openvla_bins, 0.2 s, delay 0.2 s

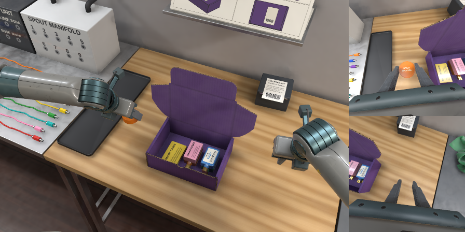R 323 127 927, 12 31 94, 97 16 -18, 38. L -146 -7 1098, 24 19 95, 92 28 -28, 54. Base. Camera 1785, -2 -67 -74

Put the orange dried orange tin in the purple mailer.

128 128 128 128 128 128 76 167 141 120 128 128 128 95 128 128 128
